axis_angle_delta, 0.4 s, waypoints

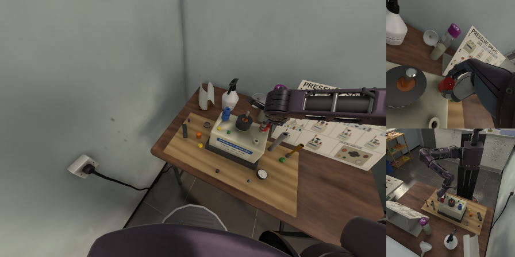R 481 -240 196, 0 2 -100, 70 -71 -1, 24, tips 12 20 104, 20 58 105, 6 57 105, -9 36 47, -18 35 43. Base. Camera 124 5 611, 59 8 -80, 12 -99 0

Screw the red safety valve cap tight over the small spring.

position: -0.1 0.0 0.0; rotation: -0.02 0.01 -1.00 43.1; gripper: 1.0; thumb: 0.3 1.7 -0.5; index: -0.2 -1.1 -0.3; middle: -0.1 -1.0 -0.4; ring: 0.0 0.0 0.0; little: 0.1 -0.1 0.0
base: 0.0 0.0 0.0
